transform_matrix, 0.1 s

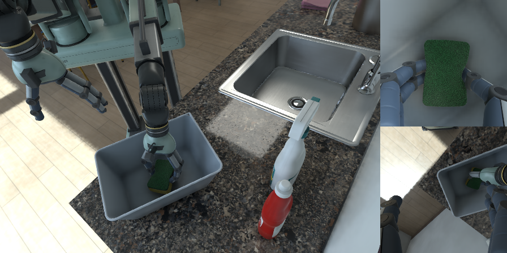R 645 16 295, 0 0 -100, 0 100 0, 126, tips 0 -75 146, 12 74 147, -12 74 147. L 691 171 30, 32 -12 -94, -35 -94 0, 45, tips 0 32 146, 12 -30 147, -12 -30 147. Camera 1052 296 639, -66 -4 -75, 10 99 -13
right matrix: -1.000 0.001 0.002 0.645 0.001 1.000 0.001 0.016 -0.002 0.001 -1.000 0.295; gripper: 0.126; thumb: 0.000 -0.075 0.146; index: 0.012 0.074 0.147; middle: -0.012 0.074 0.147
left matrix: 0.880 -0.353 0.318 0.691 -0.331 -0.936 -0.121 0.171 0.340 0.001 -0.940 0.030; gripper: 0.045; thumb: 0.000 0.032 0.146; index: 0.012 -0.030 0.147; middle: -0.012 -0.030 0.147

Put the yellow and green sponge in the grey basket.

left gripper: 0.030; thumb: 0.000 0.026 0.145; index: 0.012 -0.026 0.146; middle: -0.012 -0.026 0.147
